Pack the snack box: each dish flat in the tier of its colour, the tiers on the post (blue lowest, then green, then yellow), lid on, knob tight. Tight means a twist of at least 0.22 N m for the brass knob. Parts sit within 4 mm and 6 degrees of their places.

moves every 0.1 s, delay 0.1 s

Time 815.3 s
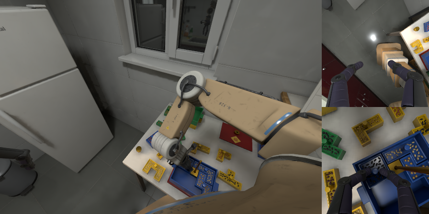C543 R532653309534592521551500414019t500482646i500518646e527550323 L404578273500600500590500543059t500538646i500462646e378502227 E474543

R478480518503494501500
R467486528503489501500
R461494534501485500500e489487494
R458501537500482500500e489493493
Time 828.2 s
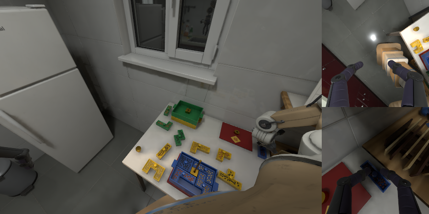C543 R653652330566574515522500402021t500481646i500519647e621549300 L403577274500600500590500543059t500538646i500462646e378502227 E474543

R498514499
R499516498
R499513498
R499507499
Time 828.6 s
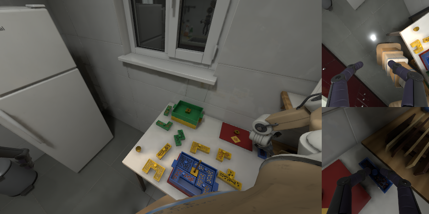C543 R652659329566574515522500402021t500481646i500519647e618553303 L403577274500600500590500543059t500538646i500462646e378502227 E474543

R499501499
hold
Rt500504501i500495500
hold
Rt500504500i500495500
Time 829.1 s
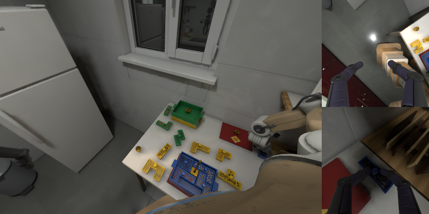C543 R652659330566574515522500402020t500481646i500518647e617554304 L403577274500600500590500543059t500538646i500462646e378502227 E474543

Rt500506500i500494500
Rt500506500i500495500
Rt500501499i500498499
Rt500506497i500490496
Rt500511494i500482491
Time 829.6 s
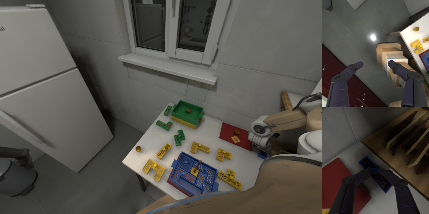C543 R652659330566574515522500402011t500486647i500514648e617553304 L404577274500600500590500543059t500538646i500462646e378502227 E474543

Ri500484493
Rt500507497i500491496
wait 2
R499489499i500490496
R497479499
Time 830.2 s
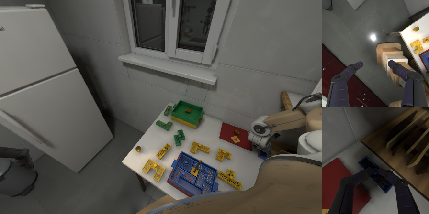C543 R652658329566574515522500402010t500486646i500513646e618552303 L403577273500600500590500543059t500538646i500462646e378502227 E474543

R488469498499499499500
R475464497497498497500i500489495
R461469497496498496500t500509497i500487495
R452478497495497495500t500510496i500485493
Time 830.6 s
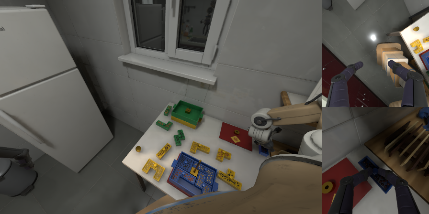C543 R645646329567573514524497403009t500486646i500512646e621548300 L403577274500600500590500543059t500538646i500462646e377502227 E474543

R455487497495497495500t500512495i500483492e465508539
R465493498495498496500t500513494i500480491e456499543
R472494499496499496500t500514494i500479490e454494540
R471494498497499496500e451495536
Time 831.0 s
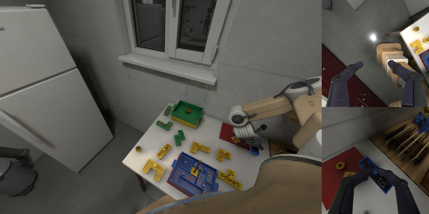C543 R628642328570571512528489405009t500487646i500512646e609550314 L403578273500600500590500543059t500538646i500462646e378502227 E474543

R460496497496499495500e438500536
R449499498494499495500e426503533
R442500496495500496500e426507523
R440499494497502497500e431505514
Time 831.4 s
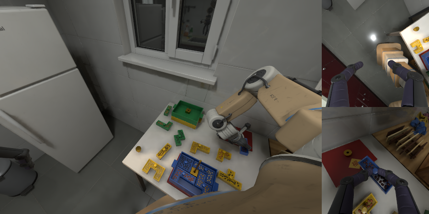C543 R610642328574567510529482406009t500487646i500512646e585549328 L404577273500600500590500543059t500538646i500462646e378502227 E474543

R441497491500505499500e436501507
R444497490502507502500e445496502
R443497489505511504500e450489499
R444497488507514505500e454487496
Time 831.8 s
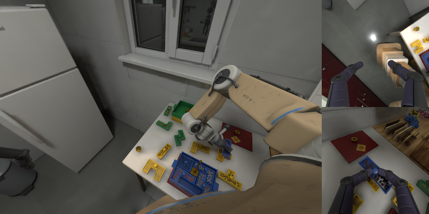C543 R586641325574567505522483404008t500487646i500512646e558550332 L404577273500600500590500543059t500538646i500462646e378502227 E474543

R443496487509518507500e461485494
R445495486511521508500e471483493
R446494485513525509500e479486495
R447494484515529510500e489489497
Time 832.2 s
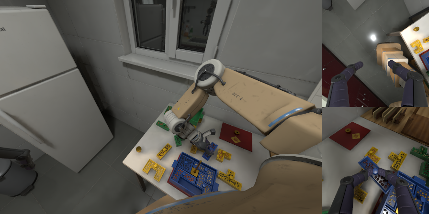C543 R561640319568574496495499400008t500487646i500512646e541544330 L404578273500600500590500543059t500538646i500462646e378502227 E474543

R448493483515533510500
R448492481515537510500e496489499
R450493479512541508500e497490499
R452494477509542507500
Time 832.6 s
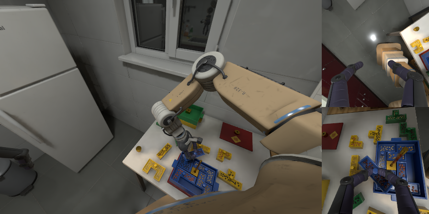C543 R538637311552584484447516417008t500487646i500512646e538539329 L404577273500600500590500543059t500538646i500462646e379502227 E474543

R458496473504542506500
R470498470498539504500
R491501468491531503500
R512505466485522503500
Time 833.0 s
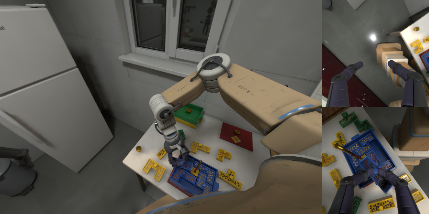C543 R522636299531587462409515460008t500487646i500512646e542540330 L404577273500600500590500543059t500538646i500462646e379502227 E474543

R527512468482513504500
R531517472482507505500
R524520480487503503500
R512518490494501501500t500513494i500481491
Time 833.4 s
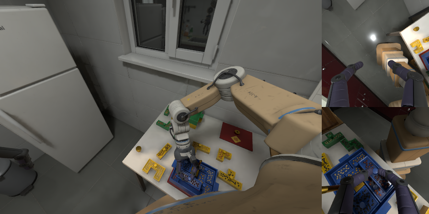C543 R531641286518576437403502475008t500487646i500512646e559551332 L404577273500600500590500543059t500538646i500462646e378502227 E474543

R505511496t500514494i500479490
R503503499500500501500
hold
Rt500512494i500481491
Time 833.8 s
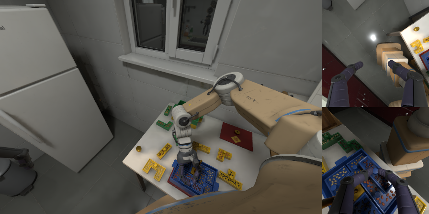C543 R533645284517574435403500475008t500487646i500512646e561555331 L404577273500600500590500543059t500538646i500462646e379502227 E474543

R502500500t500514494i500479490
R501502498
R500504497499501501500
R499505497t500512495i500482492
R500505498500501501500t500507497i500489496
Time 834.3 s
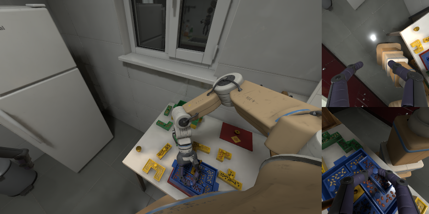C543 R532647284517574435403500475008t500487646i500512646e560556331 L404577273500600500590500543059t500538646i500462646e378502227 E474543

R500506499t500506498i500491497
R500506499
hold
hold
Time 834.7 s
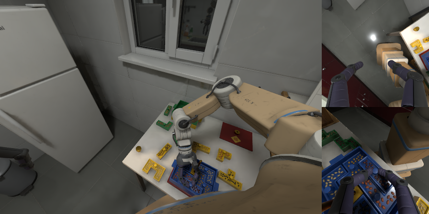C543 R532650283516574434403499476010t500486646i500513646e560558330 L404577273500600500590500543059t500538646i500462646e378502227 E474543

hold
R500505498500500499500
R499510498
R500509498500499499500t500508497i500489496
